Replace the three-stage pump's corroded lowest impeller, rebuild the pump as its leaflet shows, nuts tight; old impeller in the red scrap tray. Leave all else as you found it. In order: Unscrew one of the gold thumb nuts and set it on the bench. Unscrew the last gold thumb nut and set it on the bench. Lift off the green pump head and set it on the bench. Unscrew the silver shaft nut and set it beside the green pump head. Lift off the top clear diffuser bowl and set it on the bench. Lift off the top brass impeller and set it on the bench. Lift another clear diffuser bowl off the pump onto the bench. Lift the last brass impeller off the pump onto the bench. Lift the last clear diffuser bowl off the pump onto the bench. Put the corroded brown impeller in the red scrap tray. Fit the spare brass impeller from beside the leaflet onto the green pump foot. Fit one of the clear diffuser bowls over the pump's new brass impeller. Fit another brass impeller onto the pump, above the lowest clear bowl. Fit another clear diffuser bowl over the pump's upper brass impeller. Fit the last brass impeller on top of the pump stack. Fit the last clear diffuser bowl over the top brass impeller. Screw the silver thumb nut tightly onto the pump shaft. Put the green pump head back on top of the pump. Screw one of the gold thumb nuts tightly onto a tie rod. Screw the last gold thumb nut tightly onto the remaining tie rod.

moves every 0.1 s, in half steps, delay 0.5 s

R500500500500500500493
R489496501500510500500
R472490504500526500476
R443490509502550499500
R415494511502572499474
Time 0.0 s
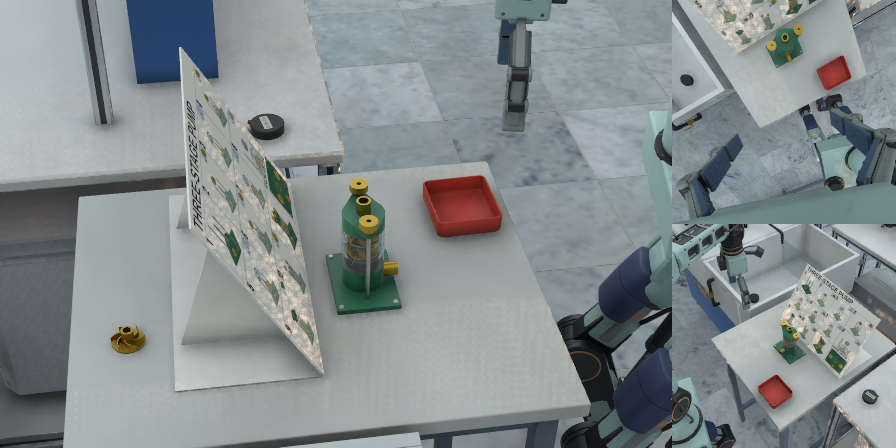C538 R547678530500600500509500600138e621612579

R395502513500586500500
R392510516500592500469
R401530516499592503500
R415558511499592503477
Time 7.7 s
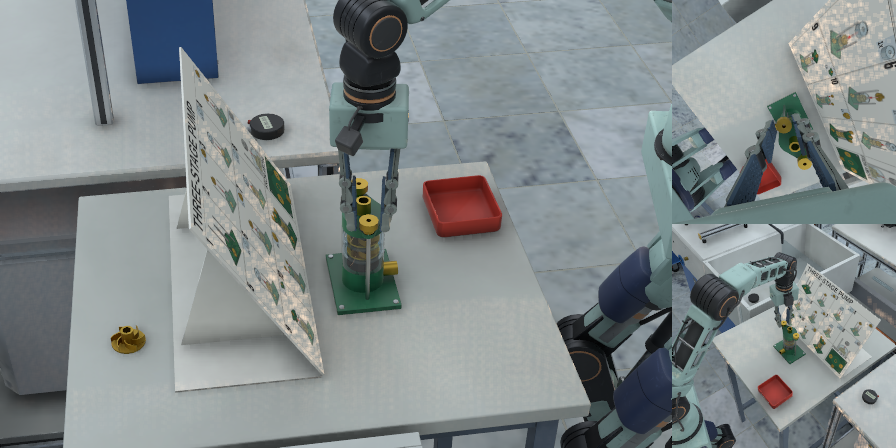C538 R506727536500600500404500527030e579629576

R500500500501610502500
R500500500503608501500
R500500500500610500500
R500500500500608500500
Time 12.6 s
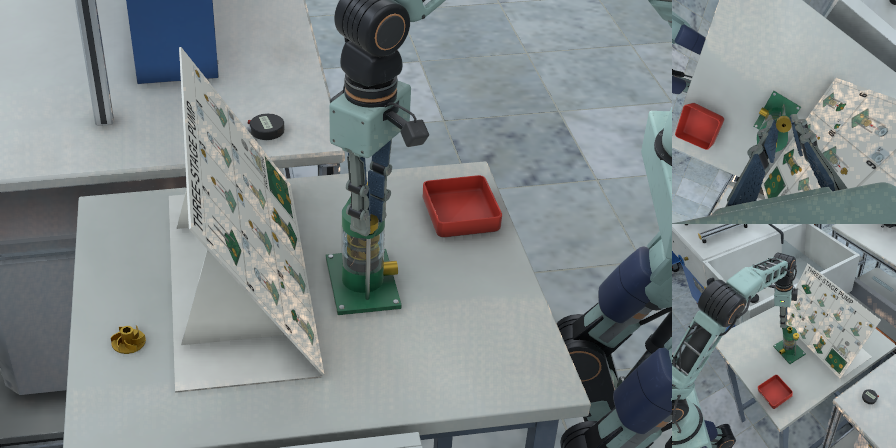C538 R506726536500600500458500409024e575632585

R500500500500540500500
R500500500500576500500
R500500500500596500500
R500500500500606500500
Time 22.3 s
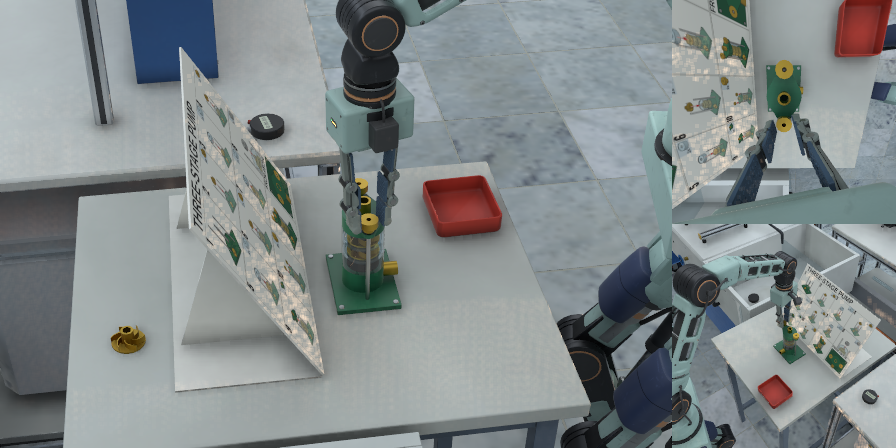C538 R506726536500600500592500539030e585628563

hold
hold
hold
R500500500500462500500
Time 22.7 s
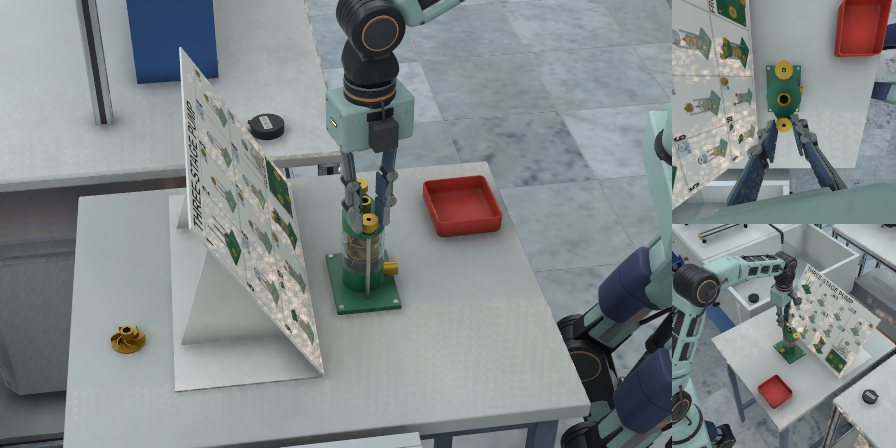C538 R506726536500600500592500539025e585628563

R500500500500424500500
R500500500500408500500
R500500500498402501500
R500500500497398499500
R499500498499396498500
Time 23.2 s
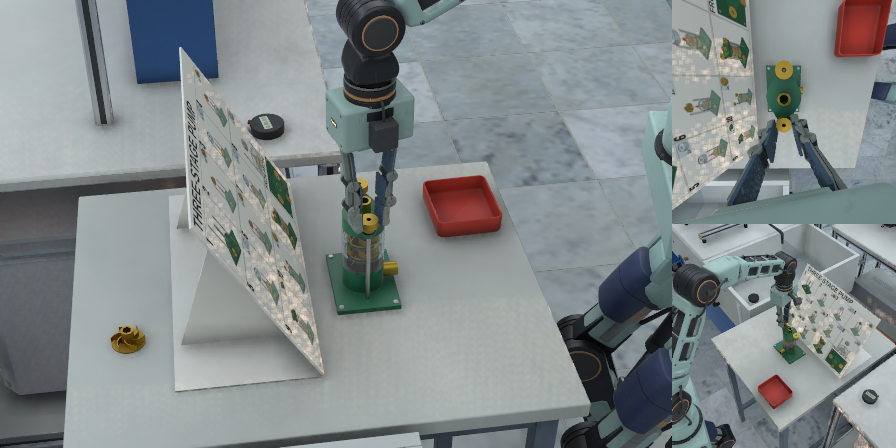C538 R506726536500600500590500543025e585628563

R499500498500396500500
R499500498498396501500
R499500498497398499500
R499500498497396499500
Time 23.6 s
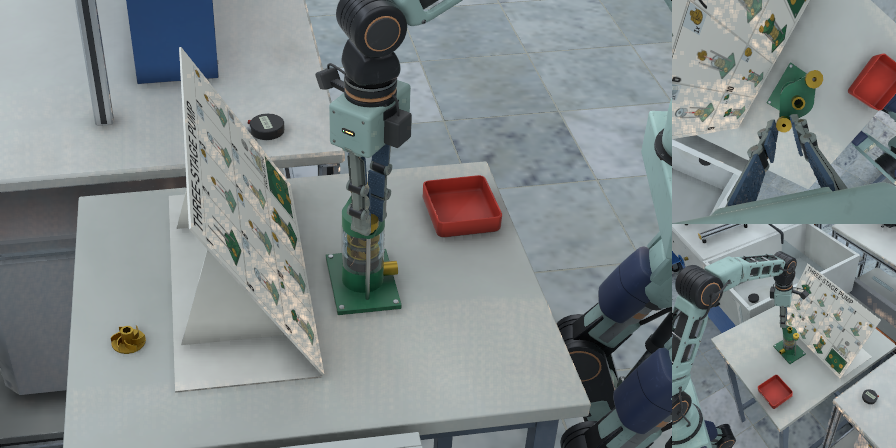C538 R506726536500600500540500592025e583628567

R499498498497396499500
R499498498497396499500
R501498497497398499500
R501498497499398498500
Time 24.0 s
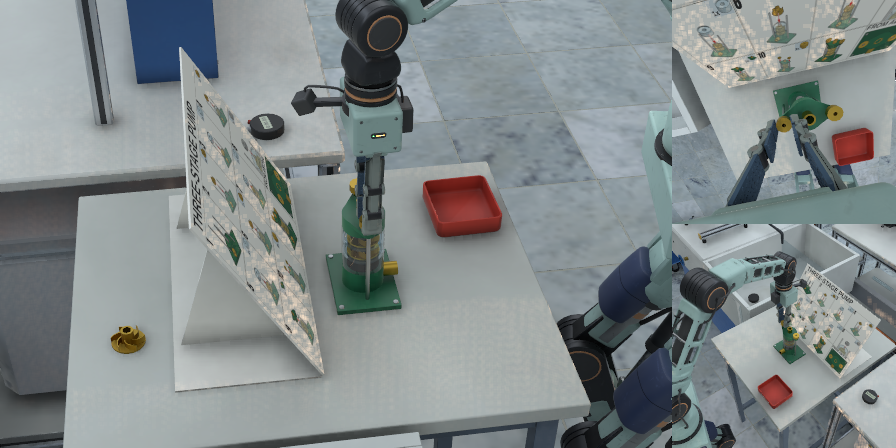C538 R506726536500600500464500593025e582628572

R501498497499398498500
R501498497497396499500
R501498497497394499500
R501498497499396498500
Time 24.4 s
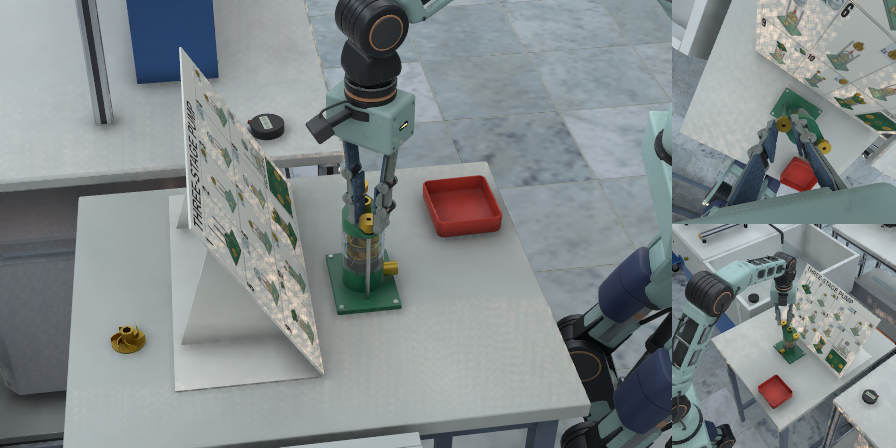C538 R506726536500600500408500539025e580629576

R501498497499398498500
R501498497499398498500
R501498497499406498500
R501498497499420498500
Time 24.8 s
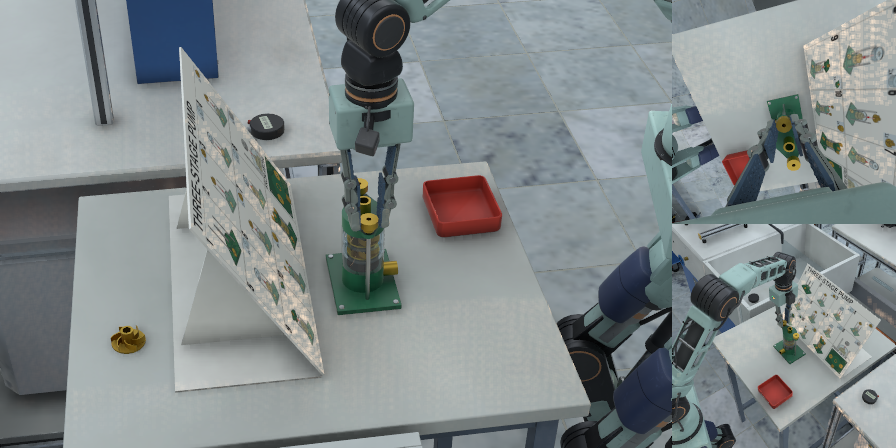C538 R506726536499600500407500463025e578630580

R501496497498452501500
R500494500
R502494499500498500500
hold
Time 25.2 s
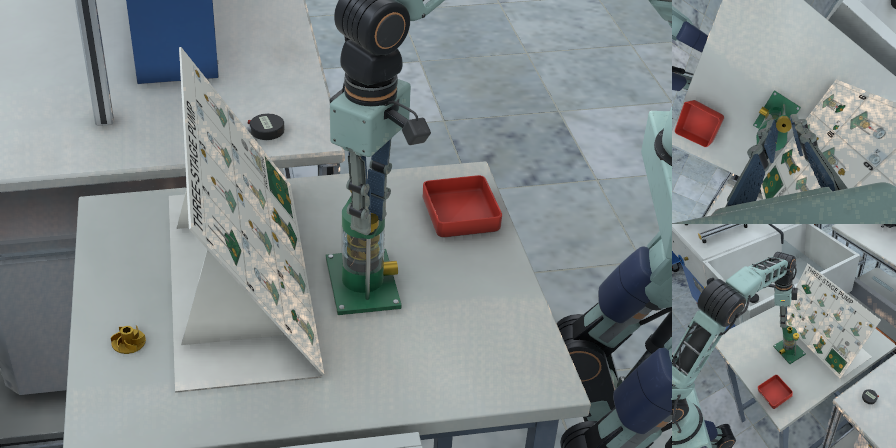C538 R506726536500600500460500409025e575632585

hold
R499486498
R500472496498508501500
R500468475500536500500
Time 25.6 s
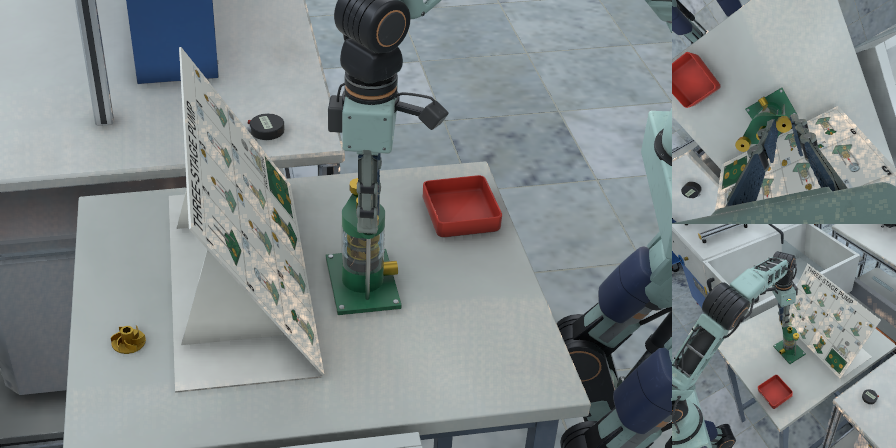C538 R506725536500600500488500401025e575632586

R498474455500564500500
R497486437500580500500
R499494428500590500500
R498504426500592500500
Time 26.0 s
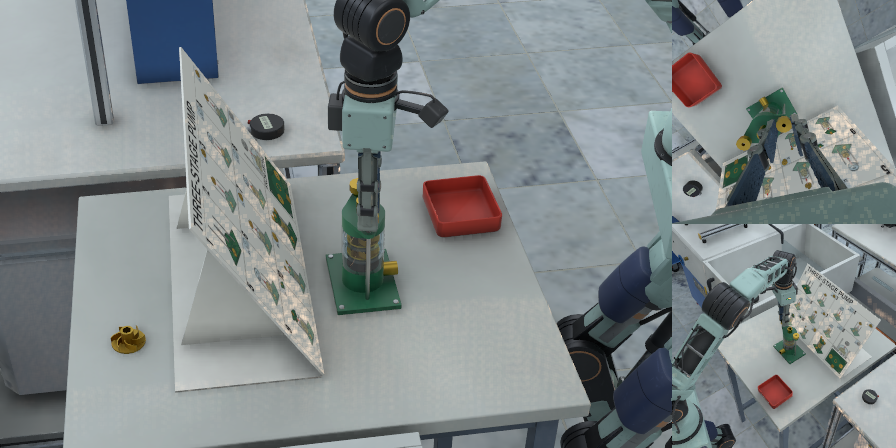C538 R506723535500600500488500401025e576631586

R497516429500592500500
R497536442500592500500
R499554453501592502500
R498564464501592502500
